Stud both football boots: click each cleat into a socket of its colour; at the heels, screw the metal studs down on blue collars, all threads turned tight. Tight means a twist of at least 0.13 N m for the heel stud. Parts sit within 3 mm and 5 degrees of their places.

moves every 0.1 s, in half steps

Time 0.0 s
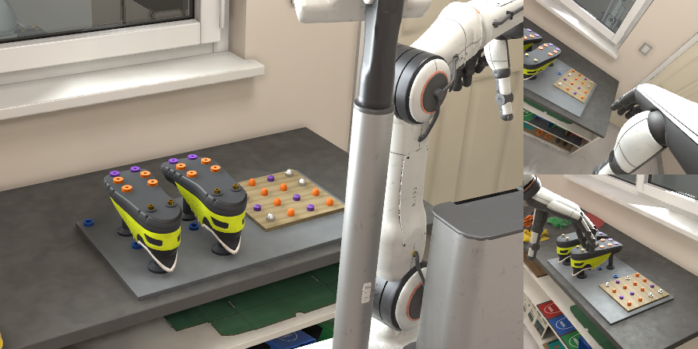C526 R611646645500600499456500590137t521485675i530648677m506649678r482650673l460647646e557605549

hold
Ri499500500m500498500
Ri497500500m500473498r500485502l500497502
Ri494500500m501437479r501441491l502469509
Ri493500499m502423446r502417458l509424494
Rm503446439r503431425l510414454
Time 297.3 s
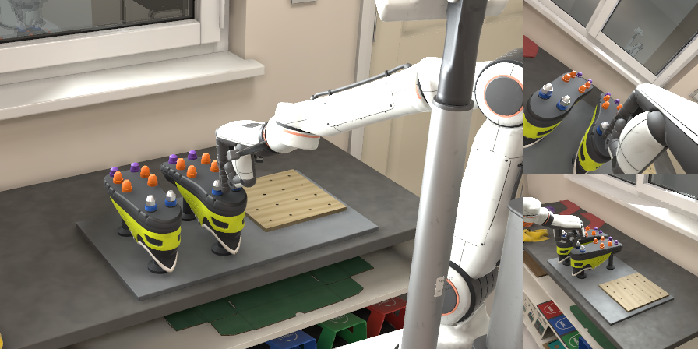C526 R490699648485595526451470582000t530563614i525565676m509562605r486557594l468555585e598606552

R463500502
R464500507i499504501
R469498517i499504501
R479500527i499505502
R495500529i499506502
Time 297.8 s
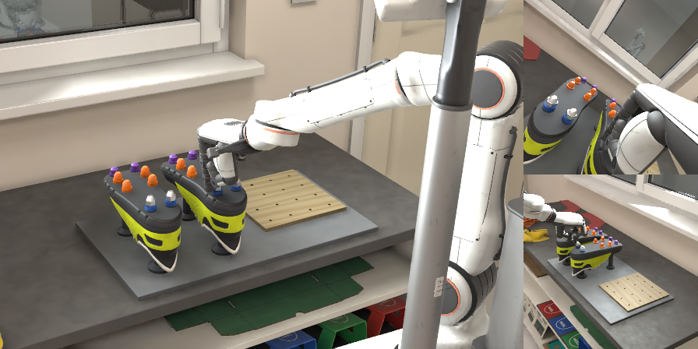C526 R482699650485596525451471582000t530561614i525563675m509562605r486557594l468555585e591605557

R508498526i499506502
R522496514
R533496506i500502501
R540498498i500501500
R540498491i500498499
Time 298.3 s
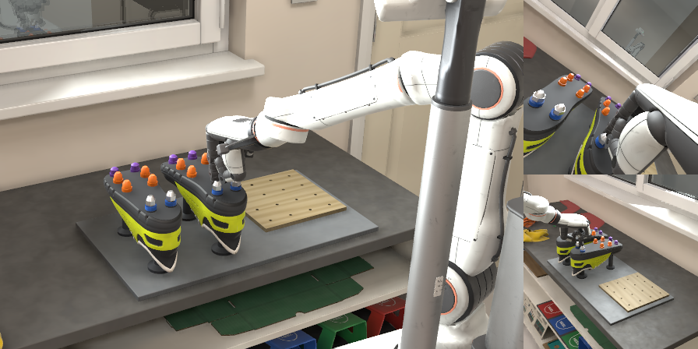C526 R486699655485596525450470582000t530563614i524572678m509562605r486557594l468555585e592605555

R533498480i500497499
R521498473i501493498
R507500472i501493498
R494500478i501493498
R481500488i500499500
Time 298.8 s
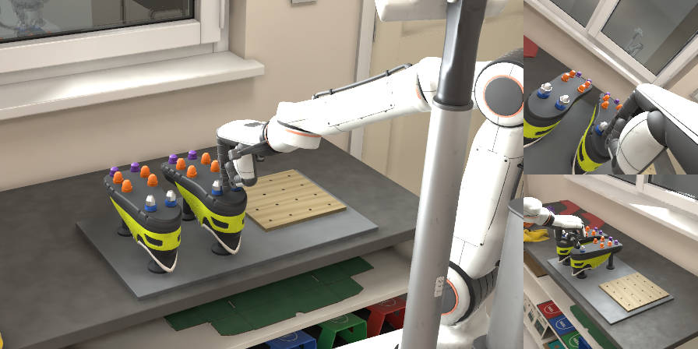C526 R491699649484595526451470582000t530563614i525567676m509562605r486557594l468555585e598606551

R471500495
R464500500i499503501
R464500507
R471500518i499508503
R482500526
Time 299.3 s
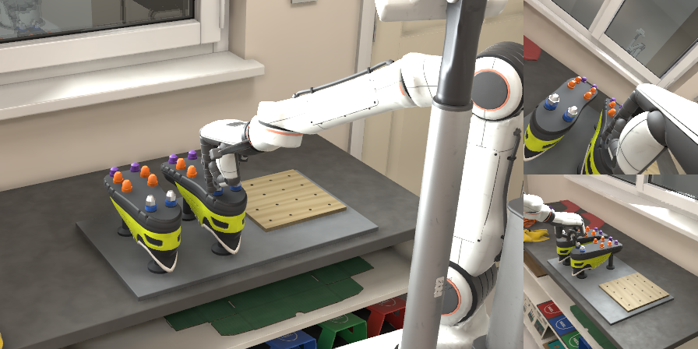C526 R483699649485596525451470582000t530563614i525563675m509562605r486557594l468555585e592605556

R496500528i499507502
R509498525i499504501
R522498514i499500500
R533496506i500501500
R540498498
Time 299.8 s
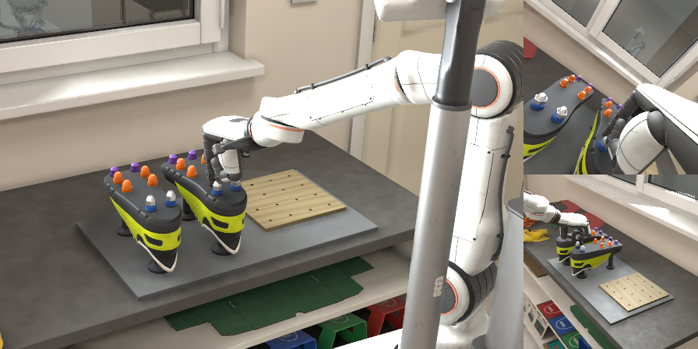C526 R485699654485596525451470582000t530563614i524572678m509562605r486557594l468555585e591605556

R539498490i501497499
R530498481i501490497
R521498473i502489497
R508500473i501492498
R496500476i500499499
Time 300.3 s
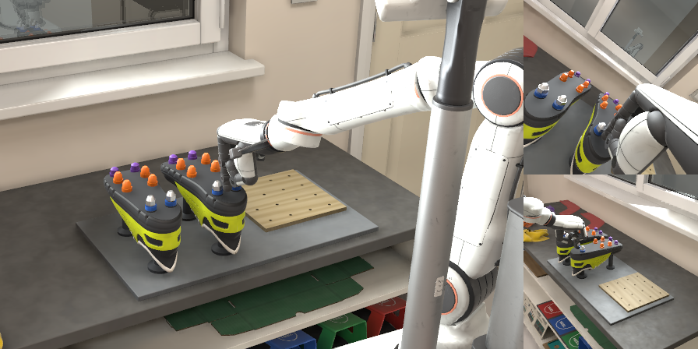C526 R492699651484595526451470582000t530563614i525565676m509562605r486557594l468555585e598606551

R481502485i499503501
R471500495
R466500504
R465500509i499505502
R472500516
